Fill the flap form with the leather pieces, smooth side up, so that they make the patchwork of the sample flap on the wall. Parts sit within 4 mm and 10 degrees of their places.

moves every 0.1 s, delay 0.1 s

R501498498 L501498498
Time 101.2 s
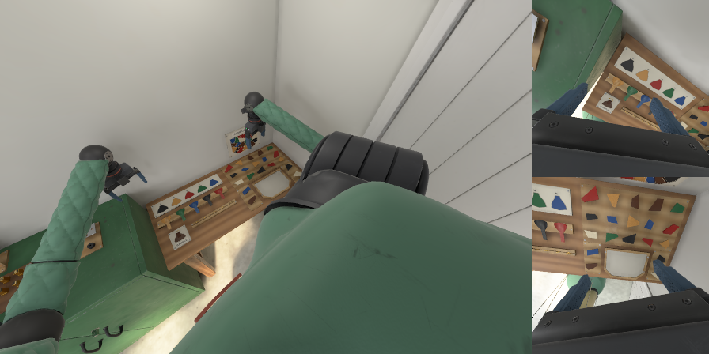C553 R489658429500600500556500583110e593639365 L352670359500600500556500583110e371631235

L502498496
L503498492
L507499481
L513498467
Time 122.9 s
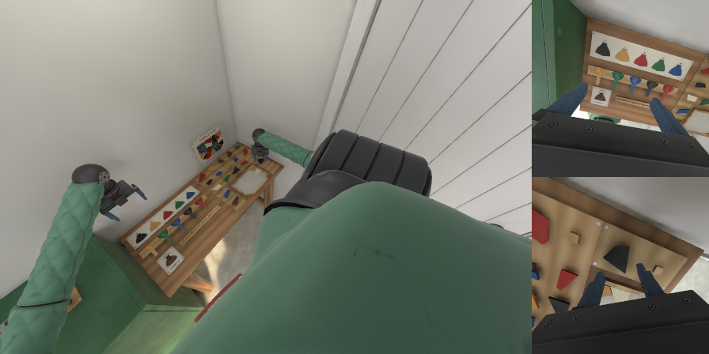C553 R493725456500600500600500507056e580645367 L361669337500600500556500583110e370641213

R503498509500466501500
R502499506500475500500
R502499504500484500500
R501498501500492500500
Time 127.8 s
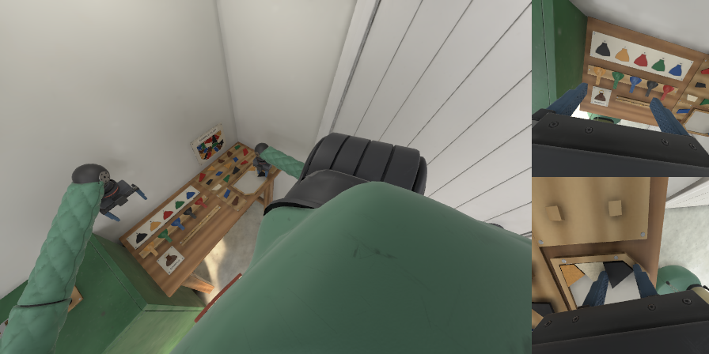C553 R497730431500600500589500455045e588657344 L361669337500600500556500583110e370641213

hold
hold
R501498498500500500504
hold
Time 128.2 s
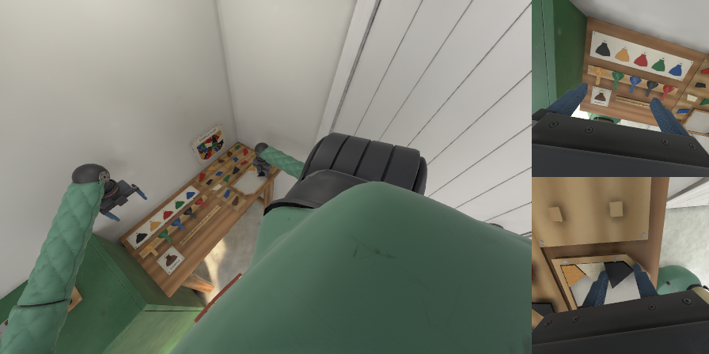C553 R496730431500600500589500455045e588657345 L361669337500600500556500583110e370641213

hold
hold
R500498499
R500493499
R500488499
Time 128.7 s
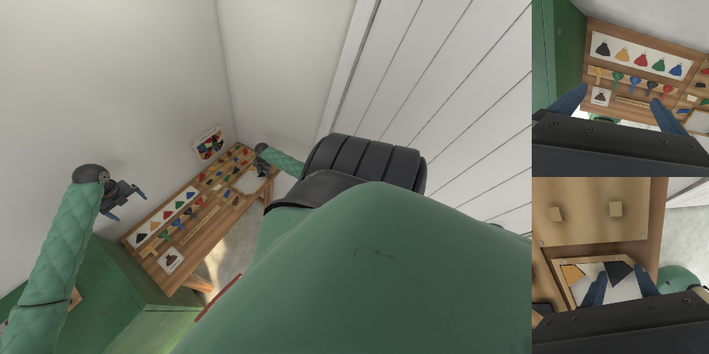C553 R496730431500600500589500455049e588657345 L361669337500600500556500583110e370641213

R500489499
hold
hold
hold
R500495499
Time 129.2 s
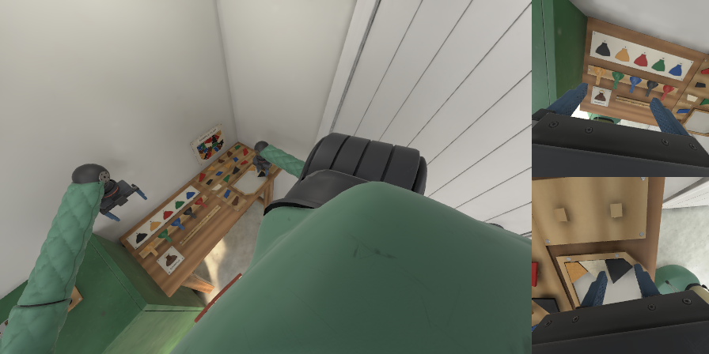C553 R496727431500600500589500455049e589656345 L361669337500600500556500583110e370641213

R500492499
R499490500500498500500
R496491502500494500514
R488493509501485500500
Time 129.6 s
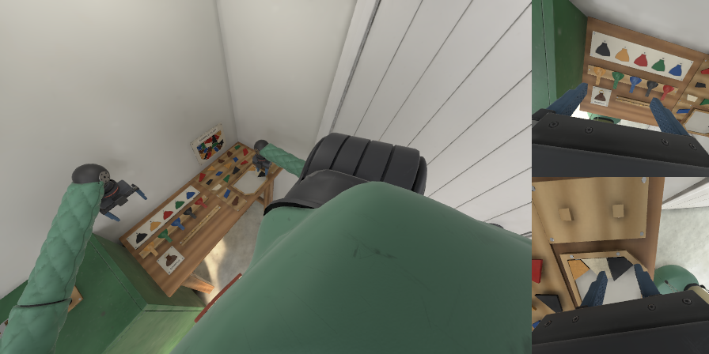C553 R496724431500600500590500457049e589656346 L361669337500600500556500583110e370641213

R479496515501476500500
R472497520500468500500
R467498523500462500500
R465497525500459500500
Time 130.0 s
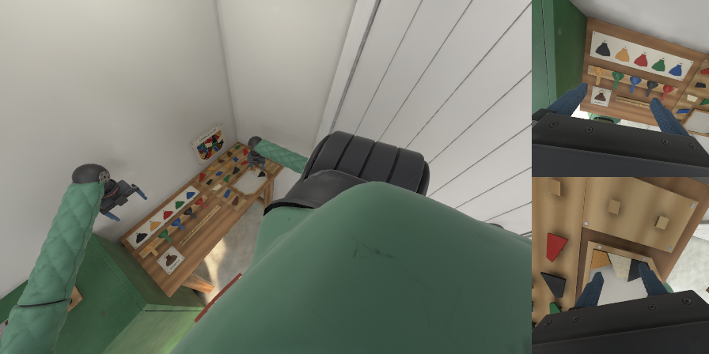C553 R486724439500600500600500495063e584651356 L361669337500600500556500583110e370641214

R466497524500459500500
R467497523500461500500
R470497522500464501500
R474499518500469501500
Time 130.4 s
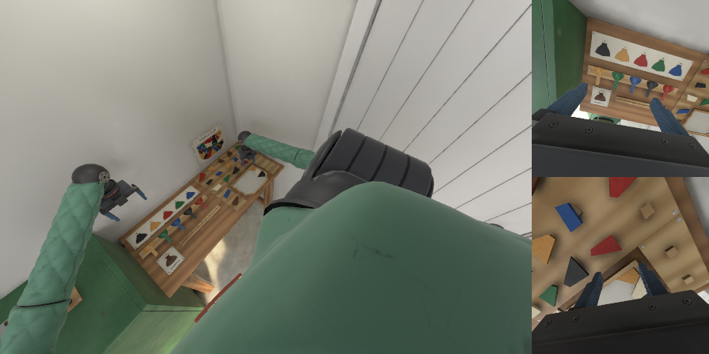C553 R471724449500600500585500553063e572644371 L362669336500600500556500583110e371641213

R481501513500477500500
R488501507501486500500
R495500503501493501500
hold
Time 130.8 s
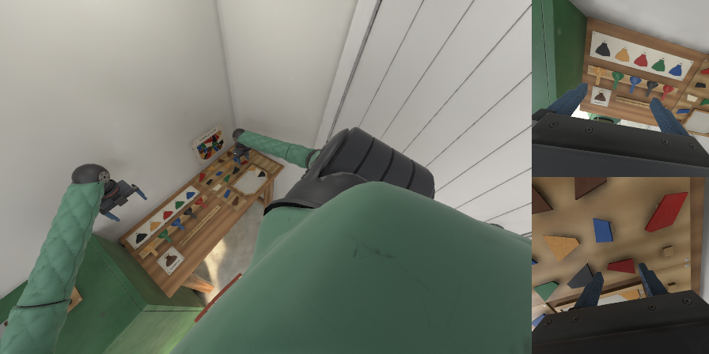C553 R464725455500600500566500575063e562642377 L362669336500600500556500583110e371641213

hold
R500498498
hold
hold
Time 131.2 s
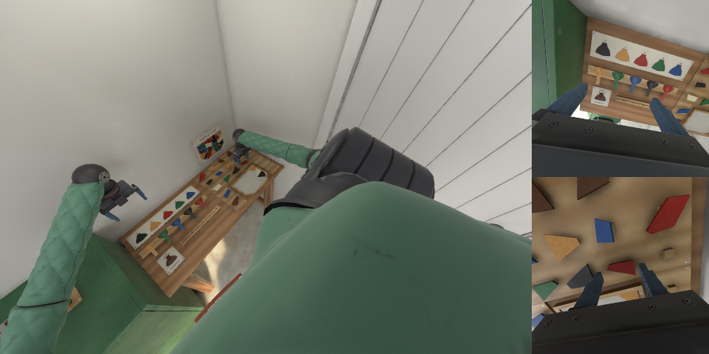C553 R464725455499600500565500576063e562642377 L362669336500600500556500583110e371641213

hold
R500504499
R501509499
R501508498
R500504499
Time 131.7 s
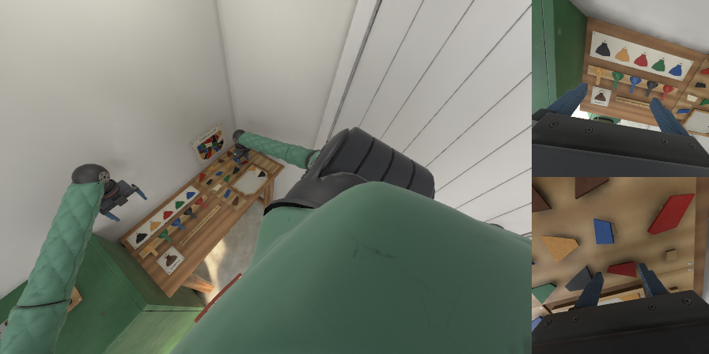C553 R464727455499600500565500576063e561642377 L362669336500600500556500583110e371641213

hold
hold
R501498498
R501498498
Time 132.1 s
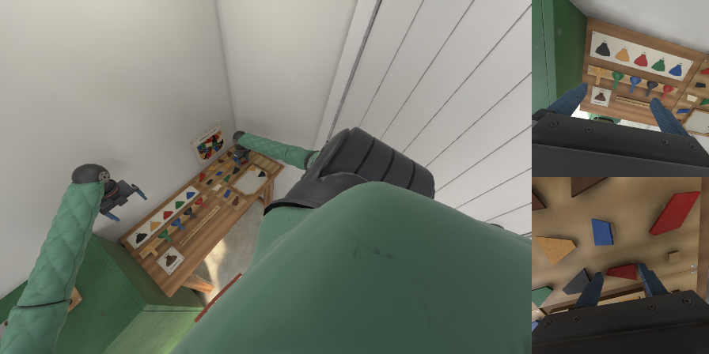C553 R464729455499600500565500576063e560643377 L362669336500600500556500583110e371641213

R501498499500500500487
hold
hold
hold
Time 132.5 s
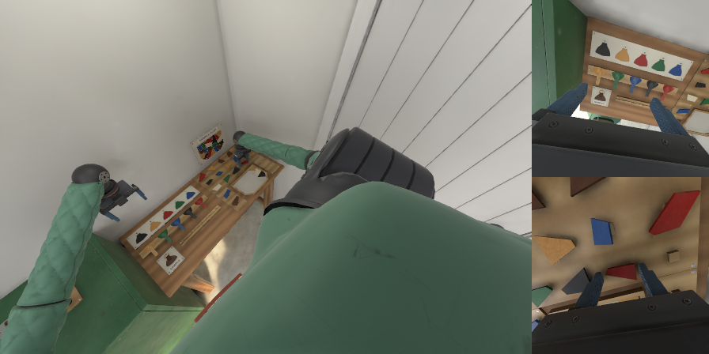C553 R464729455499600500565500576059e560643377 L362669336500600500556500583110e371641213

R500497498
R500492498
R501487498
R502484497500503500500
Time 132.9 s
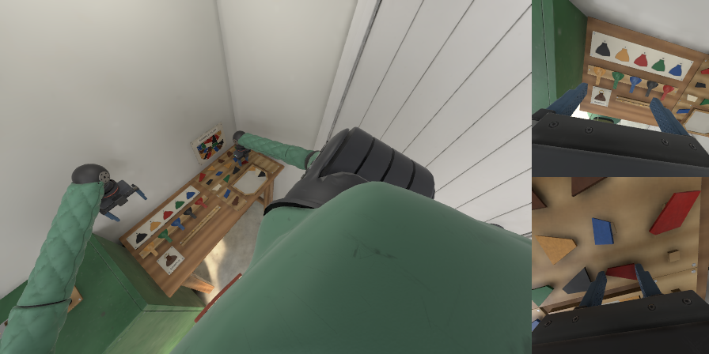C553 R464728455500600500565500576051e561643377 L362669336500600500556500583110e371641213

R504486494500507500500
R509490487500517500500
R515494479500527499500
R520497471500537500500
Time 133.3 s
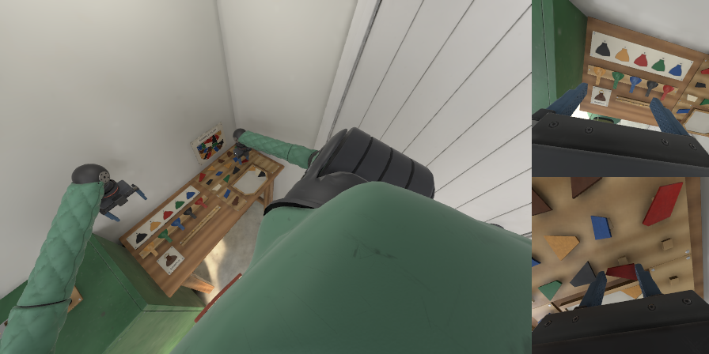C553 R466723452500600500574500567051e565643376 L362669336500600500556500583110e371641213

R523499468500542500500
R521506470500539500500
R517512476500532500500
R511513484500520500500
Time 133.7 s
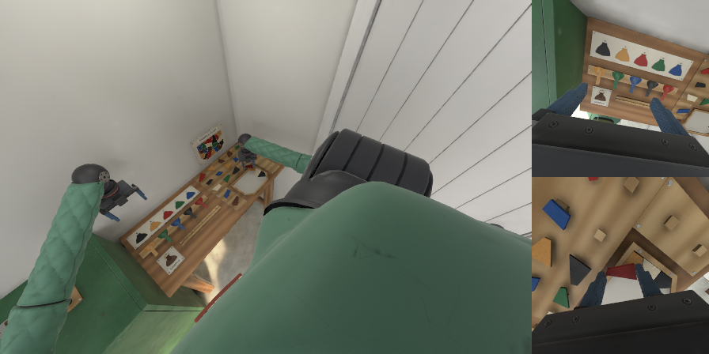C553 R474724440500600500599500516052e575649364 L362669337500600500556500583110e370641213

R506510491500510499500
R502504497500504499500
R500500498500501500500
R500498499
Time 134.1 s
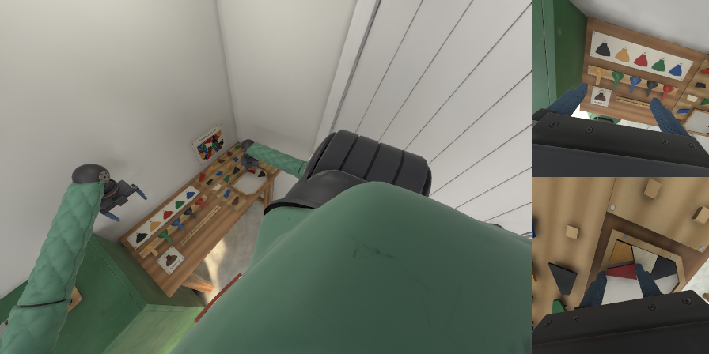C553 R477729436500600500600500496051e576654358 L361669337500600500556500583110e371641213

hold
hold
hold
hold
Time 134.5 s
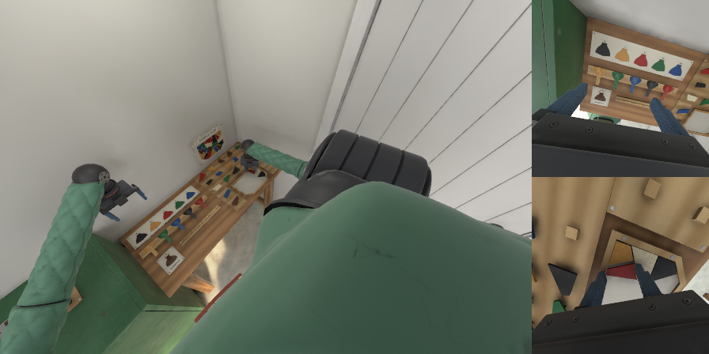C553 R477729436500600500600500496051e576654358 L361669337500600500556500583110e371641213

hold
R500501498
R501503498500499500500
R501501499
R501499501
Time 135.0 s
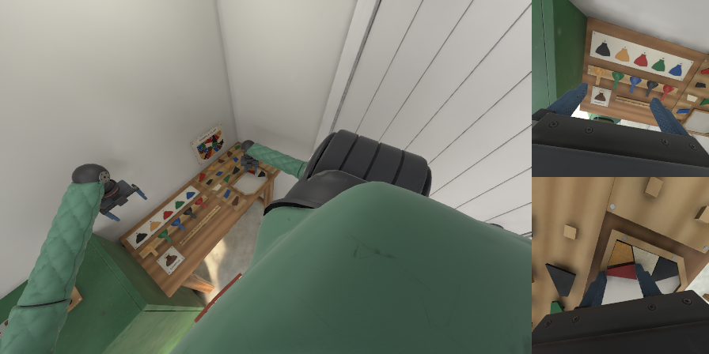C553 R477730436500600500600500497051e576654358 L362669337500600500556500583110e371641213

hold
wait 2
R501498499500500500504
hold
hold
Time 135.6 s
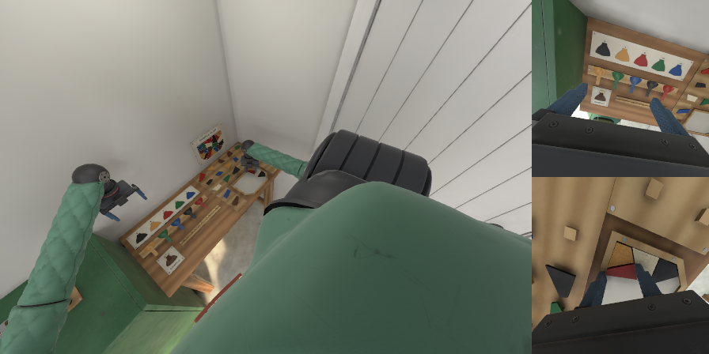C553 R478730436500600500600500497051e576654358 L361669337500600500556500583110e371641213

R500498499
R500495499
R500489499
R500488499
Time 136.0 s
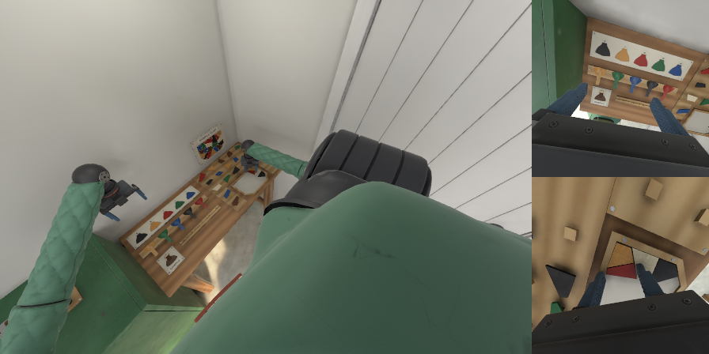C553 R478729436500600500600500497055e576653358 L361669337500600500556500583110e371641213

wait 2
R501498499
hold
R500497497501501500520
R499494494501503500500
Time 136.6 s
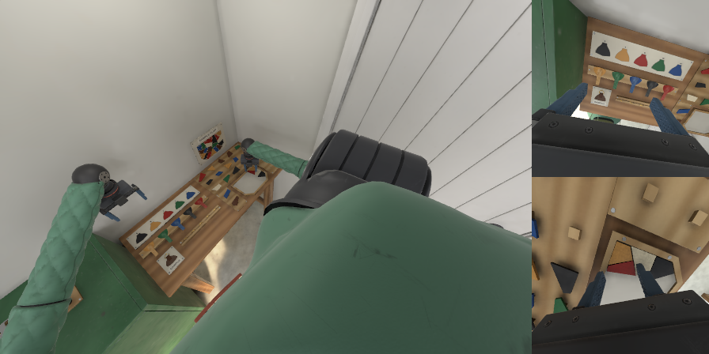C553 R478727437500600500600500497055e577653359 L361669337500600500556500583110e371641213

R496493487500510500500
R492493476500519500500e492512487
R488494464500527500500
R485496456500534500500
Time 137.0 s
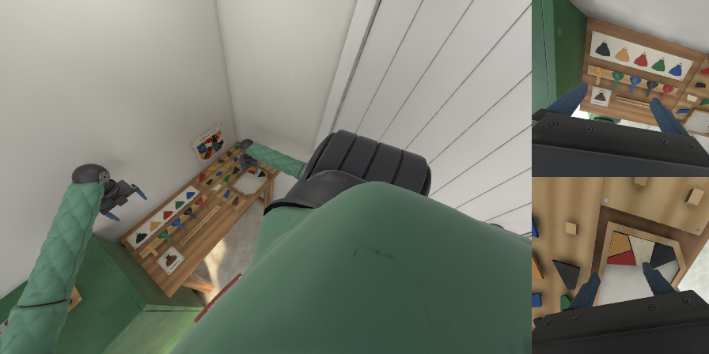C553 R476725431500600500598500482075e577656355 L361669337500600500556500583110e371641213

R483498452500537500500
R483499451500538500500
R483499451500539500500
R483499451500540500500
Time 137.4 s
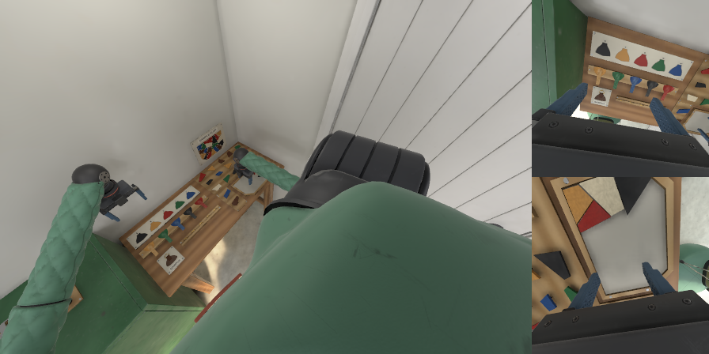C552 R469724412500600500576500434075e571668337 L361669337500600500556500583110e371641213

R484499453500538499500
R483499453500537499500e467522448
R486499460501531500500e471516456
R489500467500526500500e475512462
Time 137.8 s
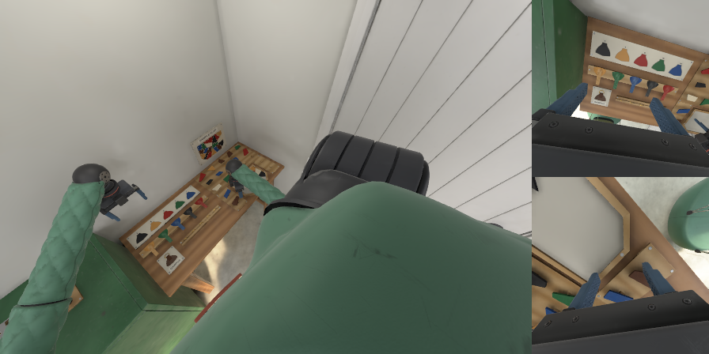C552 R462724392500600500528500404075e560679313 L362669337500600500556500583110e371641214

R493500478500517500500
R496500487500509500500
R499499495500504499500
R500499498
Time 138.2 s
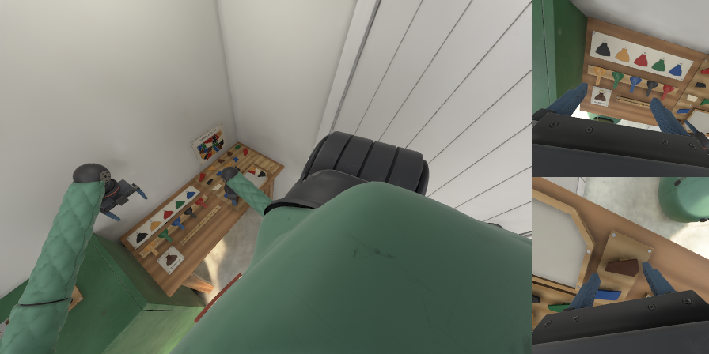C552 R458725383500600500500500400075e554683300 L362669338500600500556500583110e371641215

hold
hold
hold
R500504499
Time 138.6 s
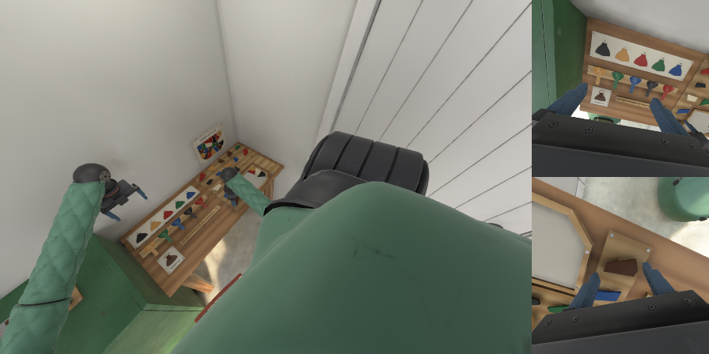C552 R458725382501600500499500400075e553683299 L362669338500600500556500583110e371641214

R500510499
R501509499
R501504499
hold
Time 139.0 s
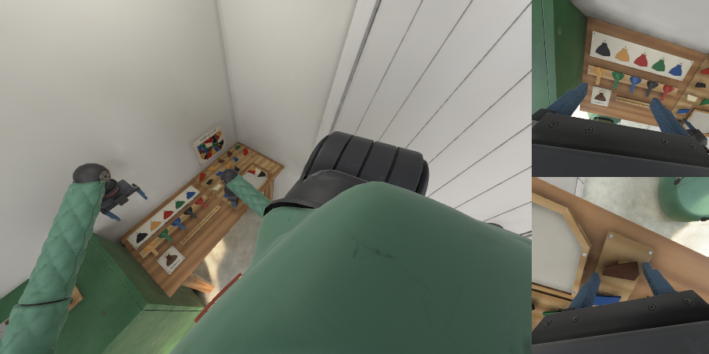C552 R458729382501600500499500400075e553683299 L362669338500600500556500583110e371641215

hold
hold
R500498499500500501487
hold
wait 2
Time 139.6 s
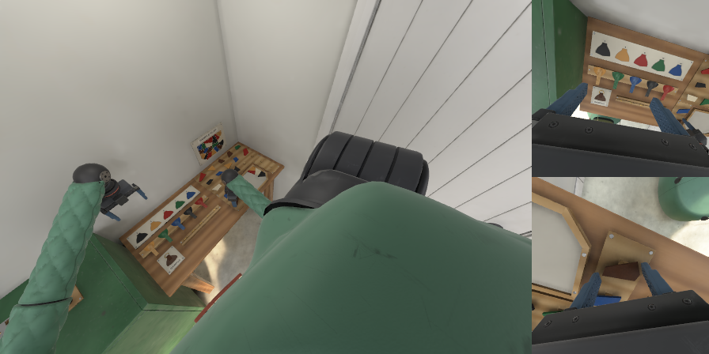C552 R458729382500600500499500400064e553683298 L362669338500600500556500583110e371641215

R500496498
R500492498
R501489500501498500500
R503488502501496500500
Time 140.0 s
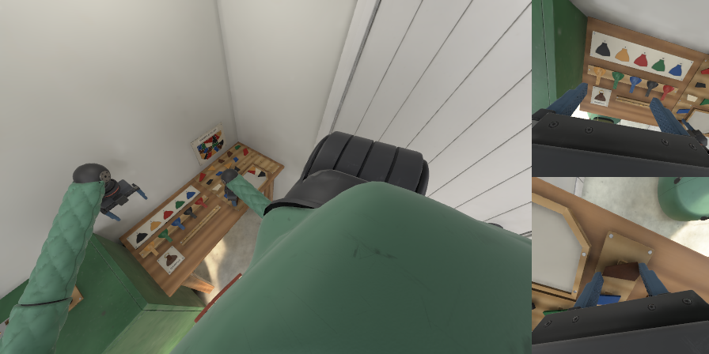C552 R458727382500600500499500400064e553683298 L362669338500600500556500583110e371641215

R509490508500489500500e510495522
R516493517500479500500e521491535
R522496525500470500500e531485545
R527498530500463500500e538479553
